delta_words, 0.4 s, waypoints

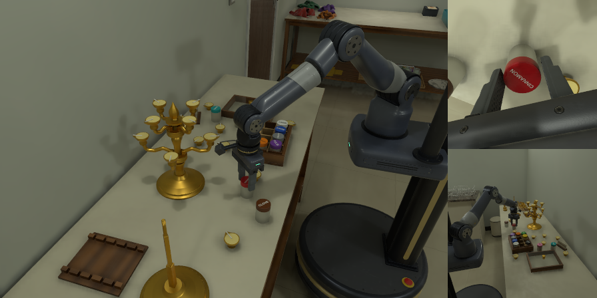R 71 673 795, 1 100 1, -47 0 88, 48. Base. Camera 729, 0 57 82, 100 0 0

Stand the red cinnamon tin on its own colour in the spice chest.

R up 7 close 15 B500500500
